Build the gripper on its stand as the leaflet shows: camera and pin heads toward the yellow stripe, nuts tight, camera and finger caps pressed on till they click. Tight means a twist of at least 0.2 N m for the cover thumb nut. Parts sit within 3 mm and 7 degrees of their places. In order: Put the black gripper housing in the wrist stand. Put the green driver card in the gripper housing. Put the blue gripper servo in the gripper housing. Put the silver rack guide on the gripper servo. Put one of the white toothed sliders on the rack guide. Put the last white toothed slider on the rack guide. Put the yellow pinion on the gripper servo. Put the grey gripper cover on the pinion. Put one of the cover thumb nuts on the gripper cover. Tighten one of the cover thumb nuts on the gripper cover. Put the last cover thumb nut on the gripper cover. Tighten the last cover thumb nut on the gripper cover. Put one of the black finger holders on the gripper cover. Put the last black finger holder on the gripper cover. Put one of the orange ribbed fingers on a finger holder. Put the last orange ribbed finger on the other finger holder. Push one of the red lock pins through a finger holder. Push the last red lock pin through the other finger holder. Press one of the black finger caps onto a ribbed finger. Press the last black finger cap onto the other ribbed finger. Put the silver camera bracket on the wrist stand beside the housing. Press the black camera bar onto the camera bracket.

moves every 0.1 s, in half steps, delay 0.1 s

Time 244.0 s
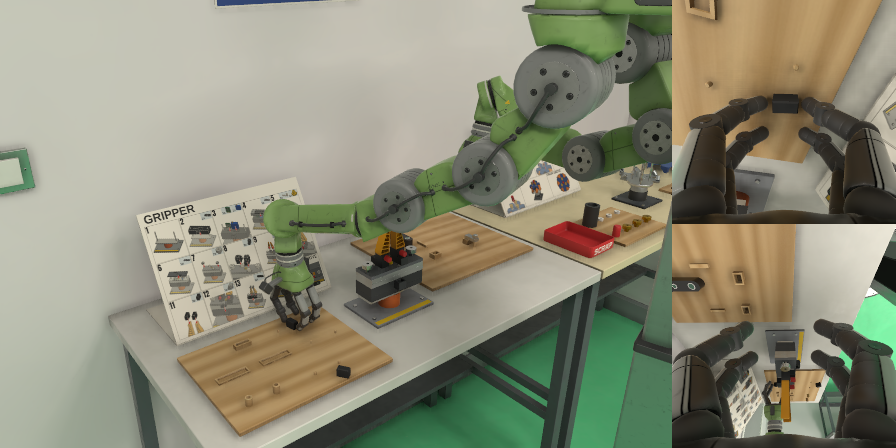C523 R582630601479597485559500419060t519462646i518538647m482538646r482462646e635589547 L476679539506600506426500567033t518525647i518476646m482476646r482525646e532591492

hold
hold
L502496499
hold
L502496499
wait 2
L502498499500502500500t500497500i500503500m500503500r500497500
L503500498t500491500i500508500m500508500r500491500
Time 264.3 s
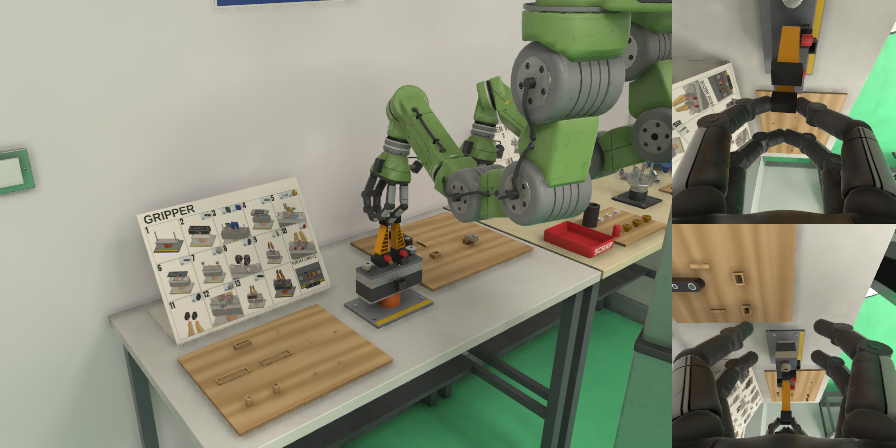C523 R582630601479597485559500419060t519462646i518538647m482538646r482462646e634589547 L524627559477596488559504419018t518516645i518482646m482496641r482505641e565591498

L504502492
hold
hold
R507514512506486501500t500503500i500496500m500497500r500503500 Lt500479490i500532484m500520488r500480488
R518532527514470502500t500509500i500491500m500491500r500509500 L500500497t500494498i500510497m500506497r500494497
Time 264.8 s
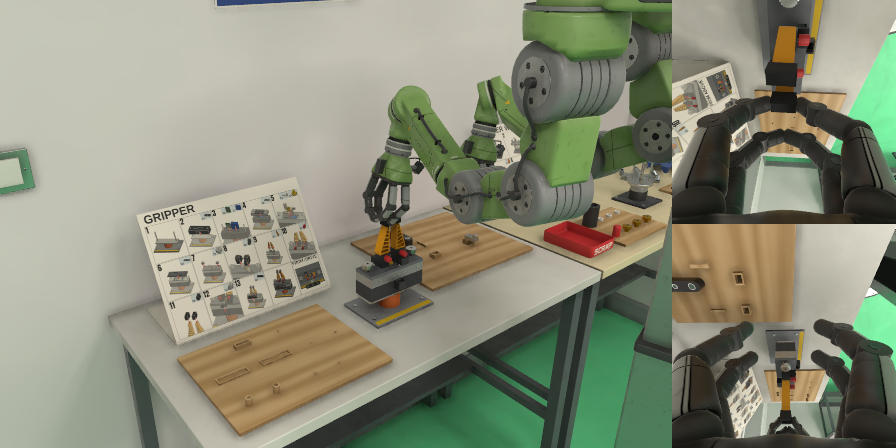C523 R582631602479597485562501421059t519463646i518538647m482537646r482463646e634589547 L524627558476596488558504419019t518517645i518482646m482496642r482506641e565591497

R530554545525446503500t500512500i500488500m500488500r500512500 Lt500501500i500499500m500499500r500501500
R536568561535426506500t500511500i500488500m500488500r500512500 Lt500501500i500499500r500501500
R541578567540410503500t500504499i500493498m500494499r500506499 Lt500501500i500499500m500499500r500501500
R541578567544404499500t500501500i500498500m500499500r500501500 Lt500502500i500499500m500499500r500501500
R541580567544402494500t500502499i500496499m500497499r500503499 Lt500507500i500494500m500491501r500509501
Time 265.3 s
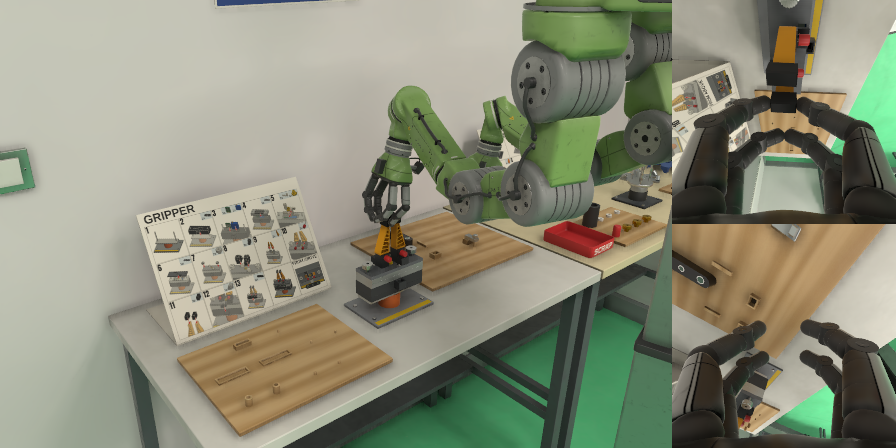C523 R591648617482598500596518479034t519475646i518524646m482525646r482475646e636594548 L524627558476596488558504419024t518519646i518479646m482493642r482508642e565591497

R539580568544402492500t500509498i500488497m500488497r500512497 L500496497t500511501i500491500m500484503r500515503
R538578564540410487500t500500501i500499500m500499500r500501500 L500478497t500507501i500494500m500483504r500515504
R536572558535422486500t500505499i500492498m500492498r500508498 L497460492499506498500t500502501m500488503r500511503
R527560542527444489500t500497501i500506502m500505502r500495502 L483458475497534492500m500493501r500506501
R517544525518466494500 L469468456493568485500r500504501
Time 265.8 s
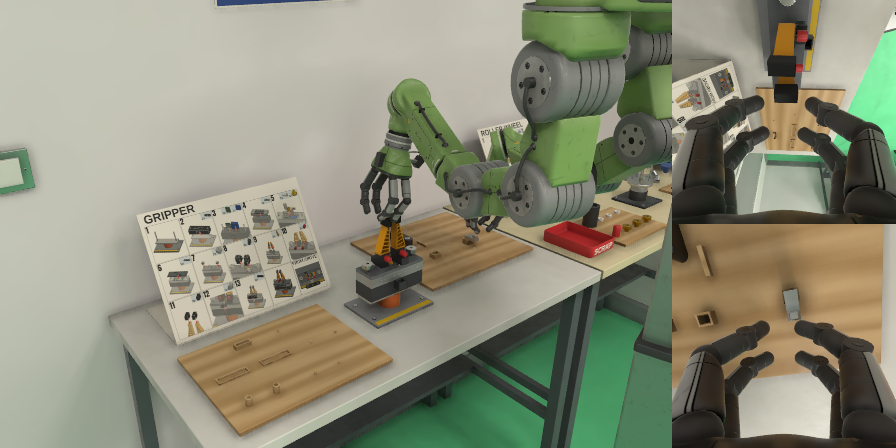C523 R600667634485597517585504552022t519480645i518517645m482518645r482482645e636600550 L523621557477597489551503414040t518528647i518472647m482475646r482525646e565587496

R509524508509484496500t500497501 L458488444491592479500m500498500
L452502441493604478500
L452516441494610479500
L458522444498612481500
L461526449501612484500
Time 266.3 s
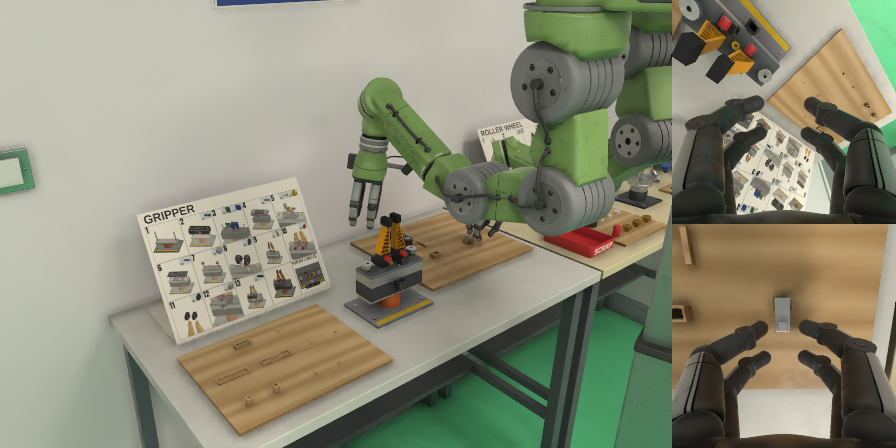C523 R601671635485597520581500558030t519477646i518523647m482523647r482477647e636601550 L512622543490600500463496407039t518527647i518472647m482473646r482527647e561586484

L462528451503610488500
L464528452508610491500
L464532452511612492500
L462532451514612495500
L461534449516612498500
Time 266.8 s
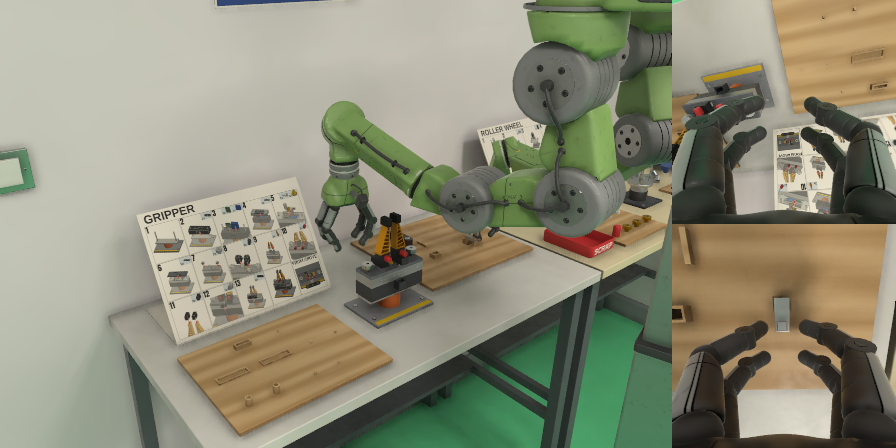C523 R601671635485597520582500558030t519477646i518523647m482523647r482477647e637601550 L503630532505599510402507481039t518527647i518472647m482473646r482527647e557585477

L460536447521610501500
L460536447524606502500
L464534452522590503500
L471528462518568504500
L486516478510538503500
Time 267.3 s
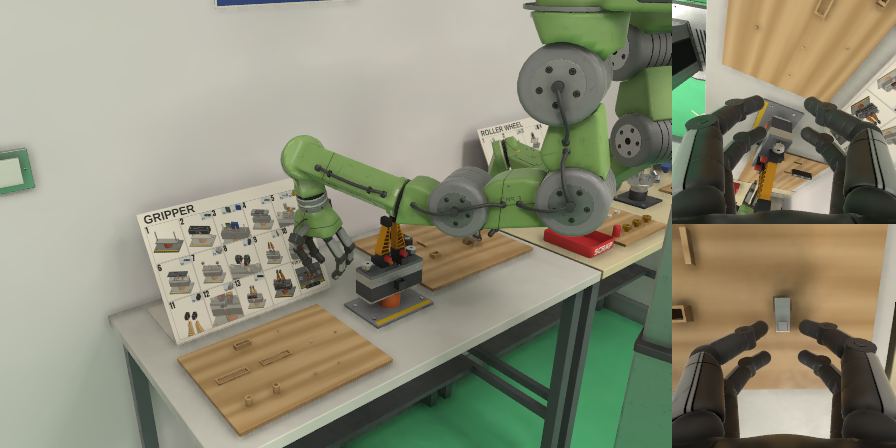C523 R601671635486597520582500558030t519477646i518523647m482523647r482477647e637601550 L493639520517597519421502561039t518527647i518472647m482473646r482527647e551584473

L496504491502514503500
hold
hold
hold
hold
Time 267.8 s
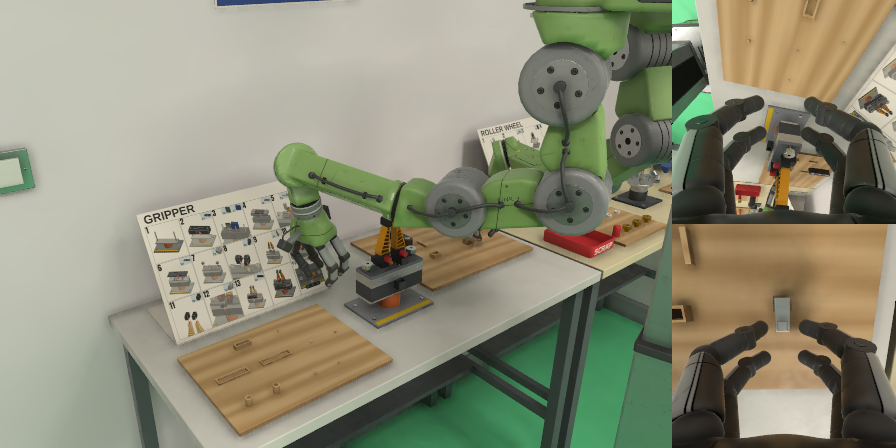C523 R601671635486597520582500558030t519477646i518523647m482523647r482477647e637601550 L492640519517597519425500566039t518527647i518472647m482473646r482527647e551584472

L502498499
hold
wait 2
R500510497501500502500t500504500i500495500m500495500r500505500
R500522497
R500524497t500504500i500495500m500495500r500505500
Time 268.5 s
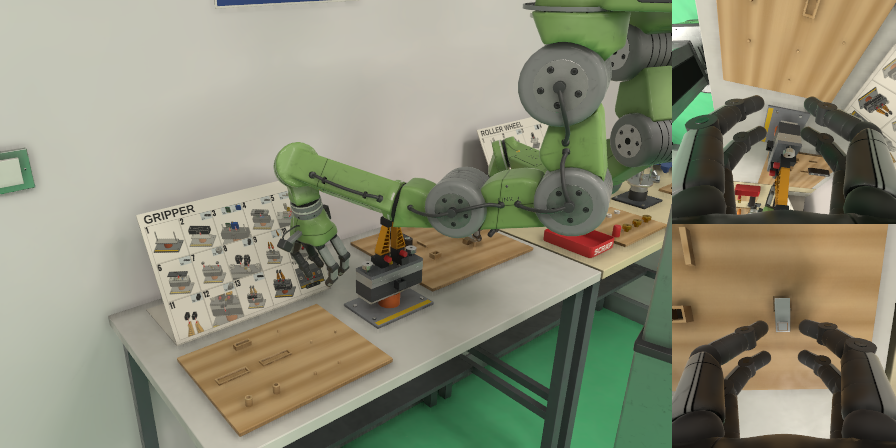C523 R601672635485597520582500558026t519479646i518521647m482521647r482479647e637601550 L492640519517597519425500566039t518527647i518472647m482473646r482527647e551584472

R500518497t500504500i500495500m500495500r500505500
R502510499t500504500i500495500m500495500r500505500
R502502499t500504500i500495500m500495500r500505500
Rt500504500i500495500m500495500r500505500
Rt500504500i500495500m500495500r500505500
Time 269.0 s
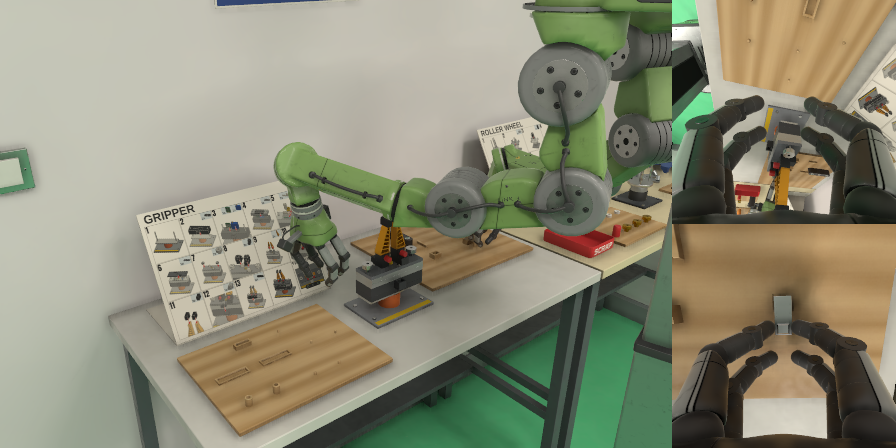C523 R601676635485597520582500558013t519485646i518514647m482514647r482486647e637602550 L492640519517597519425500566039t518527647i518472647m482473646r482527647e551584472

Rt500504500i500495500m500495500r500505500
Rt500499500i500500499m500495500r500505500
Ri500500499m500495500r500505500
Rt500505498i500492497m500495498r500505498
Rt500514495i500480492m500484492r500516492
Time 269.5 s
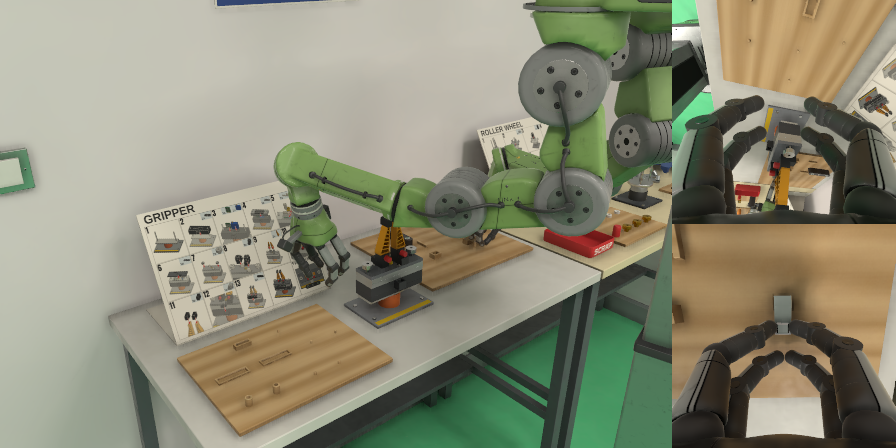C523 R601675635485597520582500558011t519486647i518513647m482507647r482493647e637602550 L492640519517597519425500566039t518527647i518472647m482473646r482527647e551584472

Rt500521490i500470484m500474484r500526484
Rt500523488i500467481m500472481r500528481
Rm500472482
hold
hold
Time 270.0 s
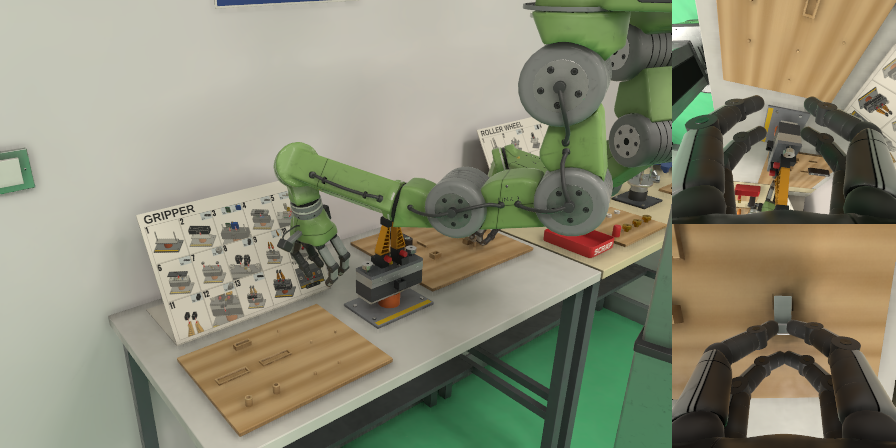C523 R601675635485597521582500558006t519488646i518510646m482505645r482495645e637602550 L492640519517597519425500566039t518527647i518472647m482473646r482527647e551584472

R502480499
R499462496
R492454483499500498500
R487460462495500494500
R473458435493500488500
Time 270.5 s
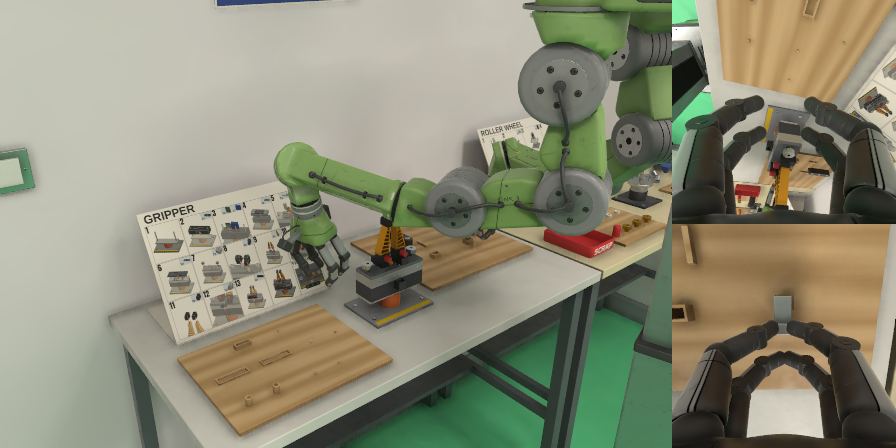C523 R600669633486597520582500558006t519488646i518510646m482505645r482495645e637600548 L492640519517597519425500566039t518527647i518472647m482473646r482527647e551584472

R462458411489498483500
R452458391489498478500
R448458382486500478500
R448460379486500478500
R448462379487500482500
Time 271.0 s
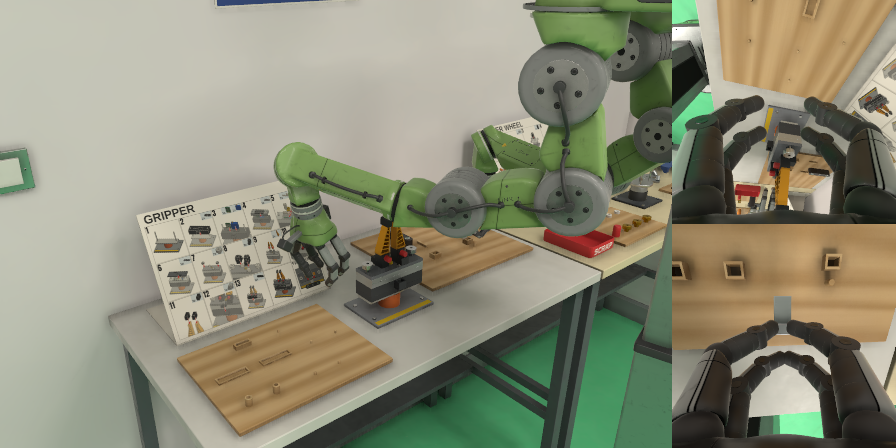C523 R590658608502599512581492559006t519488646i518510646m482505645r482495645e637596540 L492640519517597519425500566039t518527647i518472647m482473646r482527647e551584472

R447462377490500487500
R445462378494500492500
R442464378497498500500
R438468379499498506500
R430474382504500512500
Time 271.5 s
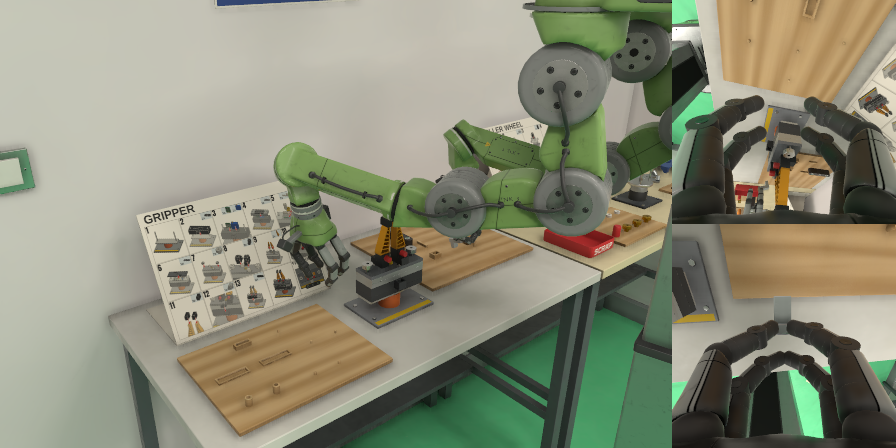C523 R575649577509599508579488560006t519489646i518510646m482505645r482495645e638593536 L492640519517597519425500566039t518527647i518472647m482473646r482527647e551584472

R421480389508500517500
R411490399509500521500
R403502408510500523500
R409518423510500523500
R424530437509500521500
